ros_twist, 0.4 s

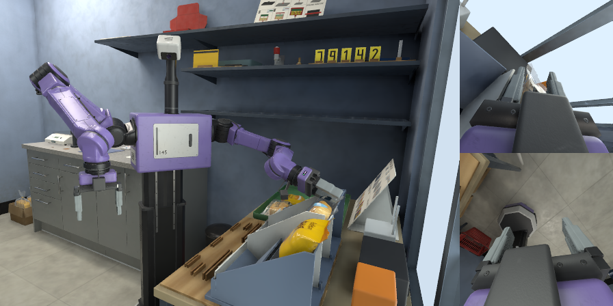R 433 -328 1030, 0 0 -100, 0 -100 0, 94. L 726 315 1088, 85 43 -31, 51 -53 68, 44. Base. Camera 1302 -370 1359, -87 47 -17, 47 88 3

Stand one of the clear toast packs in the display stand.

right_twist: {linear: {x: 0.000, y: 0.000, z: 0.000}, angular: {x: 0.00, y: 0.00, z: 0.00}}
right_gripper: {position: 0.094}
left_twist: {linear: {x: -0.040, y: -0.020, z: 0.023}, angular: {x: 0.00, y: 0.00, z: 0.00}}
left_gripper: {position: 0.044}
cmd_vel: {linear: {x: 0.000, y: 0.000}, angular: {z: 0.000}}
